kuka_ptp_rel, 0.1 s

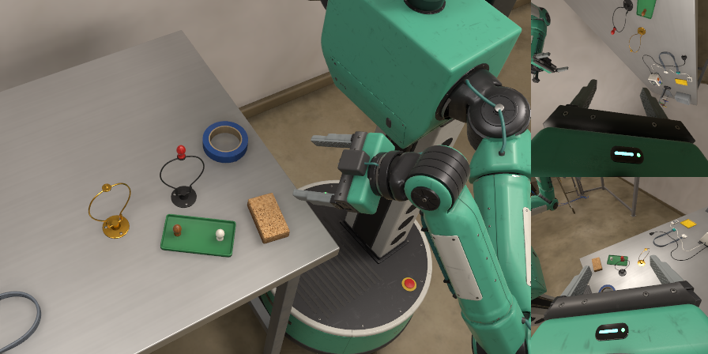R joints 25 60 34 131 -64 92 -10, 381 -334 454, 48 73 -49, 86 -49 12, 110. L joints 64 48 -18 125 -78 84 26, 472 171 470, 32 -78 -53, 78 53 -32, 82. Torso joints 679. Camera 924 550 1272, -39 -42 -82, -79 60 7

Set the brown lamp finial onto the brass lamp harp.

L: PTP_REL {A1 2.12, A2 -0.68, A3 -2.06, A4 0.12, A5 -1.68, A6 0.49, A7 5.53}
L: GRIP(77.0)
